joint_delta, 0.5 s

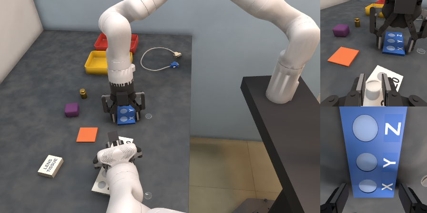R joints -7 58 -36 65 23 63 69, 663 -185 23, -1 17 -98, -100 -4 0, 73. L joints -9 67 -35 78 -62 35 128, 686 -34 54, 21 -88 -42, -97 -23 0, 24. Camera 580 444 687, -4 -71 -71, -100 6 -1

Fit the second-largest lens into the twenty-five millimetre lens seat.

R461472476541474475501462 L500500500500500500500499
